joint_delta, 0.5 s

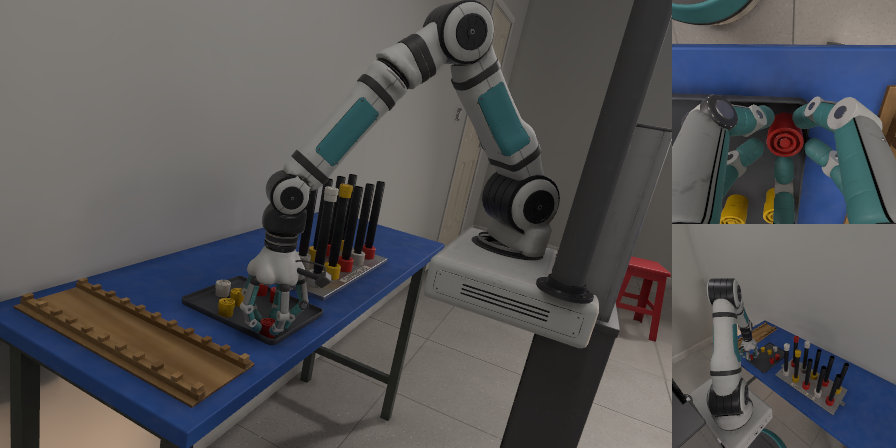R joints -43 32 114 0 34 8, 410 326 35, 0 0 -100, 81 58 0, 39, tips 0 -27 146, 25 -8 146, 16 22 146, -16 22 147, -26 -8 146. Torso joints 606. Base. Camera -24 1056 475, 40 -88 -26, -88 -45 17

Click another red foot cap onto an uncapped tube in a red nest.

R500502500500497500491t500505500i498501500m497496500r503497500l503501500 B500500500
